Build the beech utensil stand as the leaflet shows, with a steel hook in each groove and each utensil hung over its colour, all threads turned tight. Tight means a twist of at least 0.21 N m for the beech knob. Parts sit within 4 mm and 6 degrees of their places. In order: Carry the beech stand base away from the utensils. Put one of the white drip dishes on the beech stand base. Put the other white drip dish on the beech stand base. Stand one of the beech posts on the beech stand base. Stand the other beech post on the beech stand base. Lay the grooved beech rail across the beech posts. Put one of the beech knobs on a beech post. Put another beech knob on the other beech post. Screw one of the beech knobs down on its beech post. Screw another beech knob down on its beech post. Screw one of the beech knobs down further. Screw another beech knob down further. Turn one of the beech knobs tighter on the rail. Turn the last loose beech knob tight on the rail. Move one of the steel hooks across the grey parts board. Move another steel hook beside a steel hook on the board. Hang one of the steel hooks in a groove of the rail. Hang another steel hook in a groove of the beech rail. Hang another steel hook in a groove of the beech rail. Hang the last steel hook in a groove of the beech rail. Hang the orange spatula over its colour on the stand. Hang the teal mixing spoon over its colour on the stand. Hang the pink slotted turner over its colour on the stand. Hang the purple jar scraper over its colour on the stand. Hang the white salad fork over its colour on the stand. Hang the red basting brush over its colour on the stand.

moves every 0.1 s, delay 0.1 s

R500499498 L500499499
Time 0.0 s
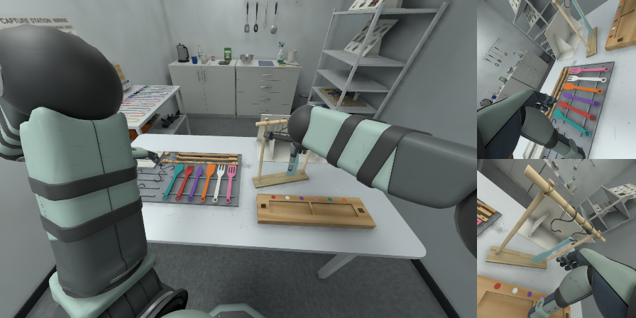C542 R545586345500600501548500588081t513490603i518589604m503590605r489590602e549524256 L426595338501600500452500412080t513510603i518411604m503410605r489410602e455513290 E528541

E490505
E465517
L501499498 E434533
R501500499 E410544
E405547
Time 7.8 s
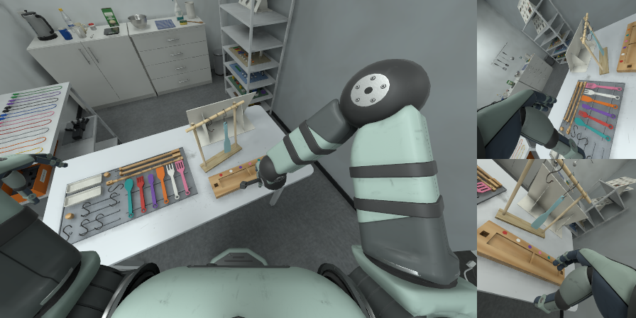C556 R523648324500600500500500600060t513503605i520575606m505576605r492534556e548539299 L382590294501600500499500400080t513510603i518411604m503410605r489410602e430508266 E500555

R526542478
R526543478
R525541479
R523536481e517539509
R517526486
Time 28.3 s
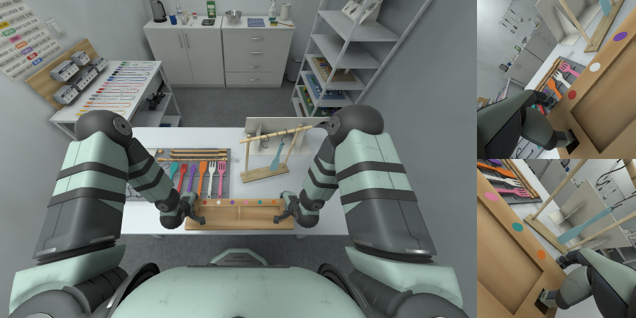C556 R548671306500600499501501600046t513512605i520570605m505570605r492536547e554557304 L452671305500600499499499400046t513488605i520429605m506430605r491464547e427560304 E500555

B483561498
B483557498
B485552498
B487546499
B489540499
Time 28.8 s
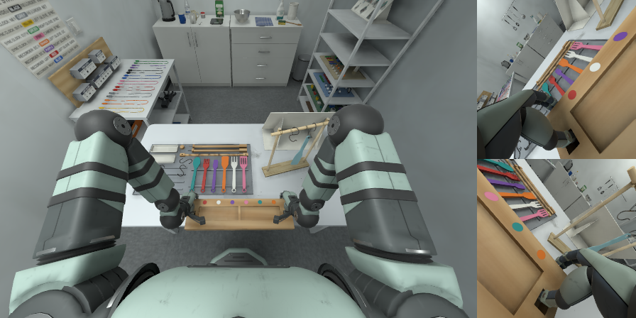C556 R549671306500600499501501600046t513512605i520570605m505570605r492536547e555557305 L452671305500600499499499400046t513488605i520429605m506430605r491464547e429560305 E500555

B490533499
B492526499
B495518499
B498510500
hold
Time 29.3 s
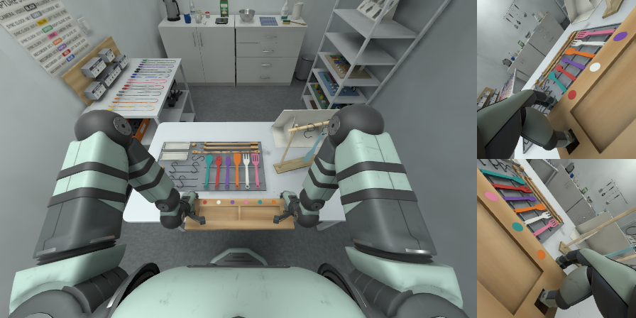C556 R549671307500600499501501600046t513512605i520570605m505570605r492536547e558557306 L452671305500600499499499400046t513488605i520429605m506430605r491464547e431560305 E500555

hold
hold
hold
hold
hold
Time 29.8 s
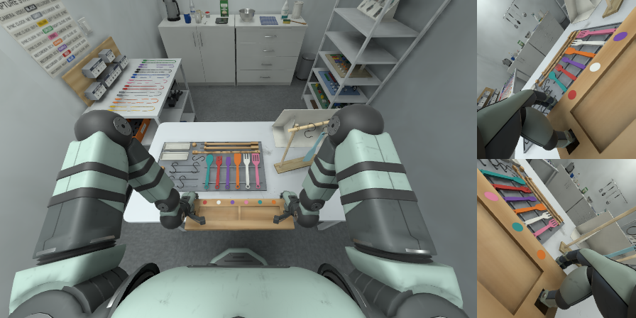C556 R548671306500600499501501600046t513512605i520570605m505570605r492536547e556557305 L452670305500600499499499400046t513488605i520429605m506430605r491464547e430560305 E500555

Rt503532491
hold
Lt503468490
hold
R500498499 L500498499500500500500
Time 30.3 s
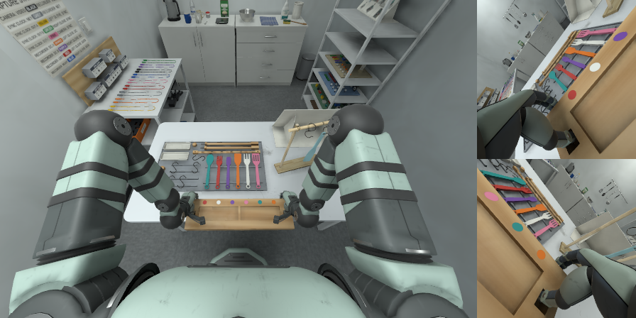C556 R548671306500600499501501600046t513512605i520570605m505570605r492536547e557557305 L452670305500600499499499400046t513488605i520429605m506430605r491464547e430560305 E500555

R499501503 L500501503
R499505509 L499505508
R498513519 L498513518
R497520528 L497520527
R496524533500499500500 L497523531
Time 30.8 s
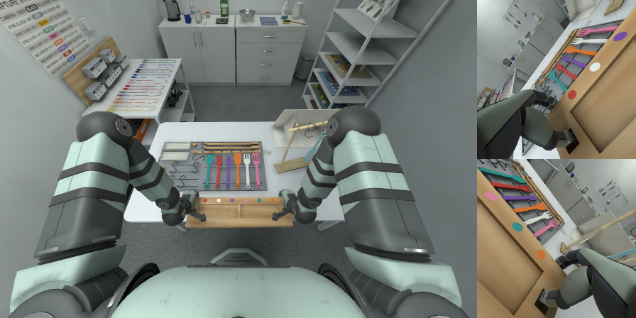C556 R548675313500600499501501600046t513512605i520570605m505570605r492536547e556561306 L451675311500600500499500400046t513488605i520429605m506429605r491464547e430563306 E500555

R497523533 L497522531
R498517524 L498516523500499500500
R498509515 L498509514
R499503505499500500500 L499503505
hold
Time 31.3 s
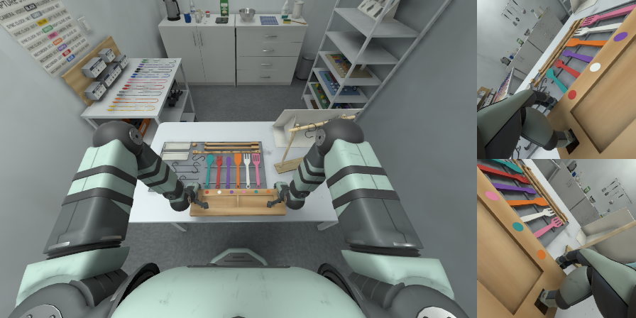C556 R546685325500600499500501600046t513512605i520570605m505570605r492536547e555568306 L450685323500600499500499400046t513488605i520429605m506429605r491464547e431569306 E500555

hold
hold
R501502499 L501502499499500500500
R500508499 L501507500
R500514498500500500500 L500514499
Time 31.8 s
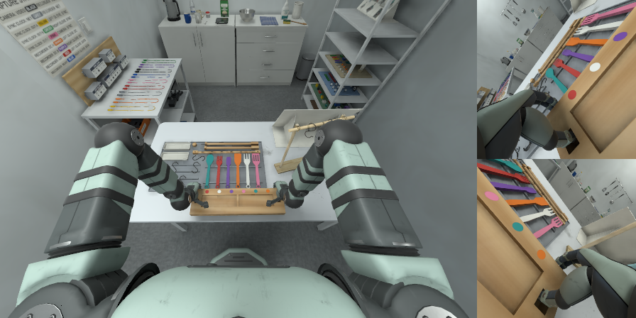C556 R547687326500600499500501600046t513512605i520570605m505570605r492536547e555570307 L450687323500600499500499400046t513488605i520429605m506429605r491464547e432571306 E500555

R500516499 L500517499
R500514498 L500515499
R500509498 L500509499
R500506498 L500505498
R500504499 L500503498
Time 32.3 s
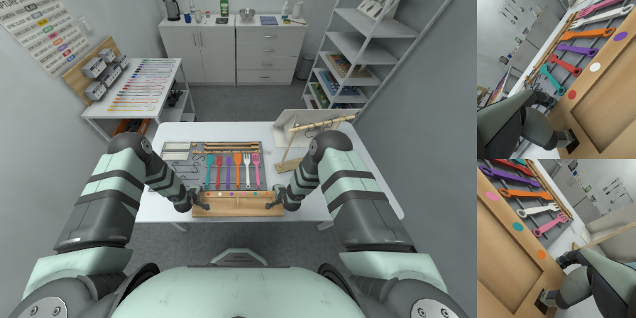C556 R546695325500600499500501600046t513512605i520570605m505570605r492536547e554577306 L450694323500600499500499400046t513488605i520429605m506429605r491464547e433578306 E500555

L500501499
hold
hold
R500502499t502525494i499488499m500488498 L500501499t502476494i499513499m499513498
R500502499501499500500t501509499i500496500m500496500 Lt500492499i500504500m500504500
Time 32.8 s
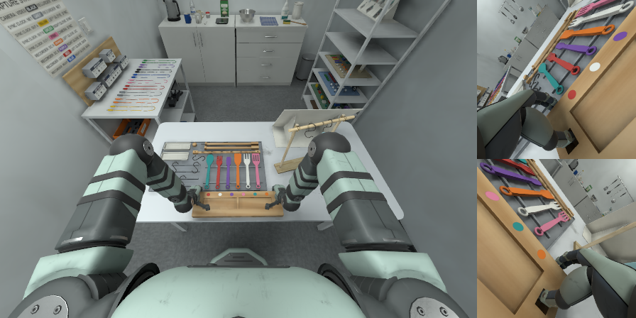C556 R546696326500600499500501600046t513511605i520570605m505570605r492536547e554578307 L450695324500600499500499400046t513488604i520429605m506429605r491464547e433579307 E500555

Rt500499500i500501500m500501500 Lt500501500i500499500m500499500
R500502499500500500500
Ri500501500m500501500 Li500499500m500499500
R501500499t500500499i500501500m500501500 Lt500499500i500499500m500499500
Rt500498500i500503500m500503500 Lt500502500i500497500m500497500
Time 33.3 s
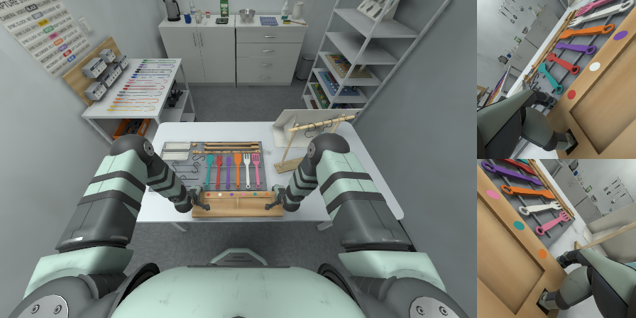C556 R546696326500600499499501600050t513509605i520572605m506572605r492536547e554579307 L450696324500600498500498400050t513491604i520428605m506428605r491464547e433579306 E500555

Rt500493500i500506500m500506500r500499502 Lt500506500i500494500m500494500r500501502
Rt500491500i500506500m500507500r500499504 Lt500510500i500493500m500493500r500501504
Rt500495500i500504500m500504500r500499505 Lt500506500i500496500m500496500r500501504
Ri500501500m500501500r500499505 Lt500502500i500499500m500499500r500501505
Ri500498500m500498500r500499504 Li500502500m500501500r500501504
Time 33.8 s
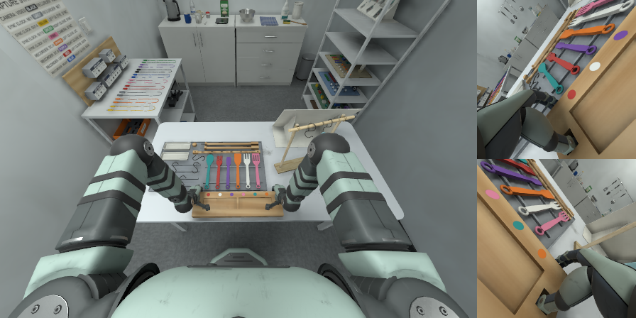C556 R547696326500600499499501600063t513502605i520578605m506578605r492534552e554578307 L450696324500600499500499400063t513497605i520421605m506421605r491465551e433579306 E500555

Rt499500500r500499503 Li500503500m500502500r500501504
Rm500498500 Lm500503500
R500498499r500500501 L500498499
R500493499 L500493499r500500501
R500485499 L500486499
R502474500 L498477501
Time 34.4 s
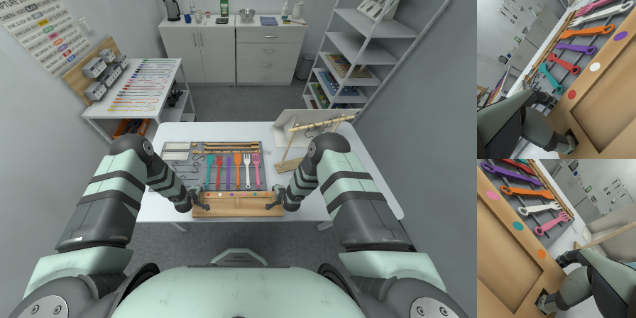C556 R547694326500600499499501600061t512503605i520576605m506576605r492534555e554576307 L450694323500600499500499400060t513497605i520424605m506424605r491466555e433576306 E500555

R505465502500501500500 L492471504500499500500
R513459505501503498500 L476478511500497500500
R522456509501505497500 L461489517500494500500
R527454512501507496500 L453496522500493500500
R528455513502507496500 L452498523501493500500
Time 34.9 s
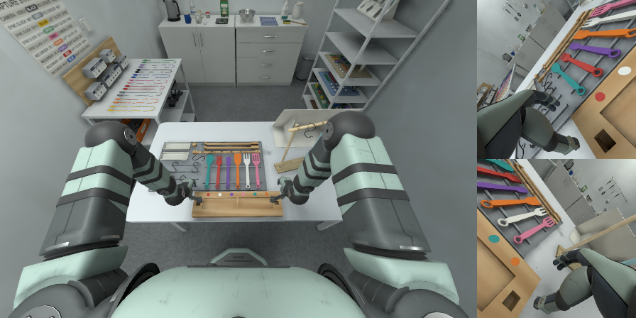C556 R553674329503600500504500600061t512503605i520576605m506576605r492534555e558554305 L438684330500600498506498400060t513497605i520424605m506424605r491466556e425567305 E500555

R530455514502507496500 L451499523501493500500
R530455514501507496500 L451499522500492500500
R530455513501507496500 L452499522500492500500
R530455513502507496500 L453499522501493500500
R530455513502507496500 L452498522501493500500
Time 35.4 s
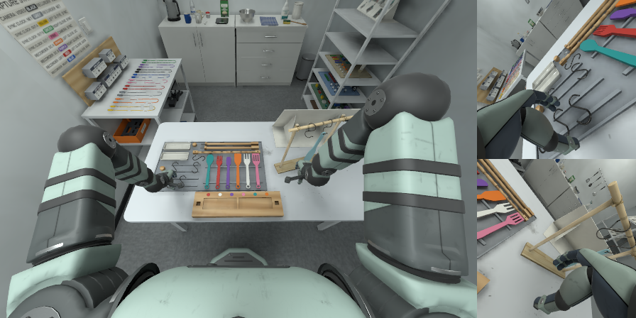C556 R569650336511599502517496598061t512503605i520576605m506576605r492534555e563533295 L412685343500600499520499402060t513497605i520424605m506424605r491466556e415569301 E500555

R530455513501507496500 L453498522500493500500
R530454514501506495500 L455499521500493500500
R529454514502506495500 L460498519501494501500
R530455513502507496500 L472498513501496501500
R531455513502507496500 L483499508500497500500
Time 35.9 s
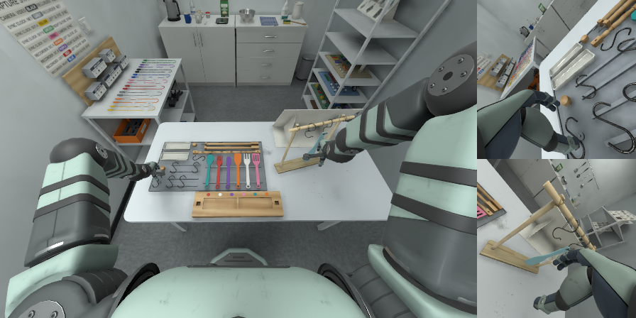C556 R585626344518598503529491595061t512503605i520576605m506576605r492534555e564519282 L389684354500600499532499405060t513497605i520424605m506424605r491466556e409575298 E500555

R530455513502507496500 L493499503
R530455513501507496500
R530455514501507496500
R530455514502507496500
R528458513502506496500
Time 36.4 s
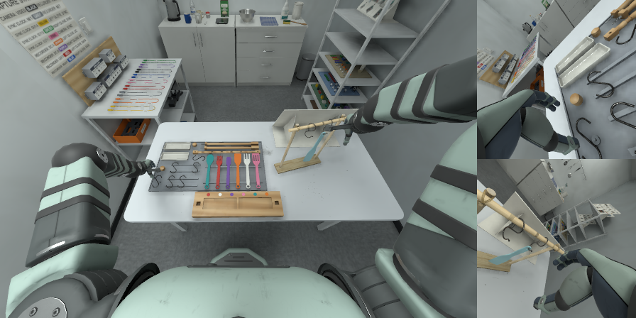C556 R601602352526597503540487591061t512503605i520576605m506576605r492534555e564513275 L386684356501600499533499406060t513497605i520424605m506424605r491466556e408577298 E500555

R525462511501506496500
R519472507501504497500
R512483504501502498500
R506492501
R502497500500501500500
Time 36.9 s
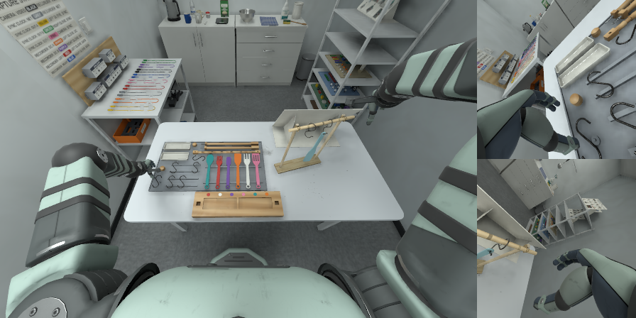C556 R611587356531595503546483587061t512503605i520576605m506576605r492534555e564512273 L386684356501600499533499406060t513497605i520424605m506424605r491466556e408577298 E500555

hold
hold
hold
hold
L500498499
hold
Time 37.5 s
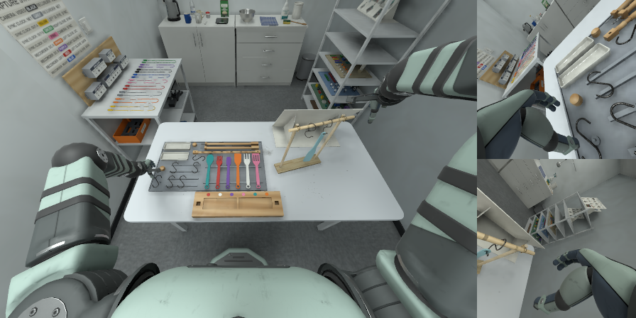C556 R611587356530595502547483587061t512503605i520576605m506576605r492534555e563512274 L386684356501600499533499406060t513497605i520424605m506424605r491466556e408576298 E500555

hold
L501499499
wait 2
B502503496
R501499498 B506513485
B513526468
L498501501500500500500 B520538453
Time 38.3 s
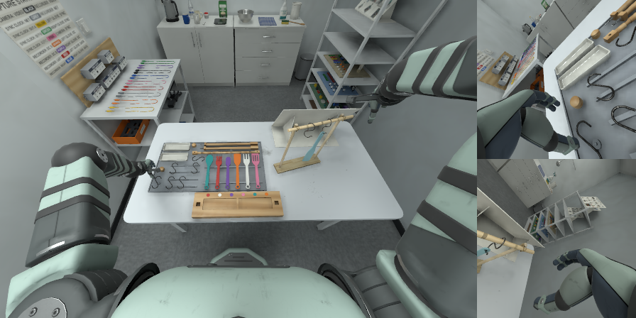C556 R611587357530595502547483587061t512503605i520576605m506576605r492534555e561512275 L385683356500600499533499406060t513497605i520424605m506424605r491466556e406577301 E500555

B526547443
B528552438
B529552436
B526547441
B522540450
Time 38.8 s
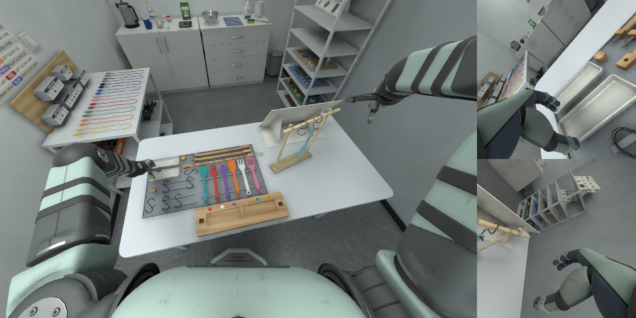C556 R612586356531595502547483587061t512503605i520576605m506576605r492534555e564512273 L387685356501600499533499406060t513497605i520424605m506424605r491466556e410576301 E500555

B515529464
B508516480
hold
hold
hold
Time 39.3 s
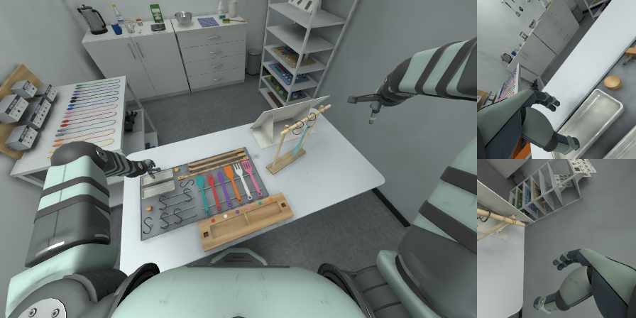C556 R612586356530595502547483587061t512503605i520576605m506576605r492534555e565512272 L387684355500600499533499406060t513497605i520424605m506424605r491466556e410576297 E500555

hold
hold
hold
hold
hold
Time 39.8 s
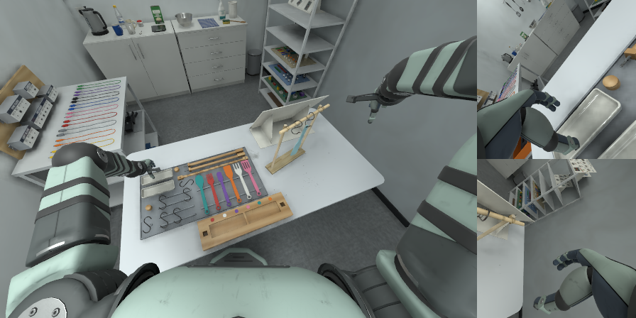C556 R612587356531595502547483587061t512503605i520576605m506576605r492534555e564512273 L386684356500600499533499406060t513497605i520424605m506424605r491466556e409576297 E500555

hold
hold
L502504499t500502500i500498500m500498500
L502510498
L503517497t500502500
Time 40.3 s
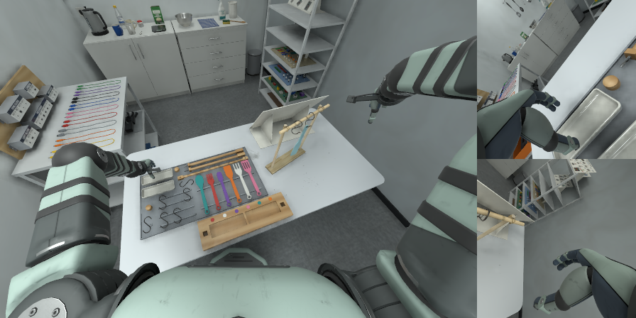C556 R612587356530595502547483587061t512503605i520576605m506576605r492534555e563512274 L386685356500600499533499406062t513498605i520423605m506424605r491466556e409578298 E500555

L504520497501500501500
L503518498
L502511499
L501505499
hold
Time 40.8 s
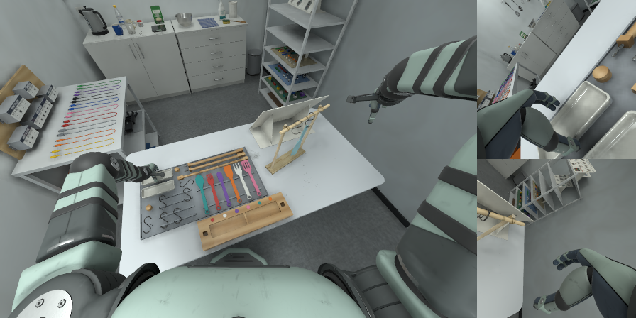C556 R612587356530595502547483587061t512503605i520576605m506576605r492534555e563512273 L387694355500600500534500406064t513499605i520422605m506423605r491466556e410586298 E500555

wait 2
Lt500497500i500503500m500503500
Lt500496500i500505500m500505500
Lt500496500
Lt500496500i500505500m500505500
Lt500496500i500505500m500505500
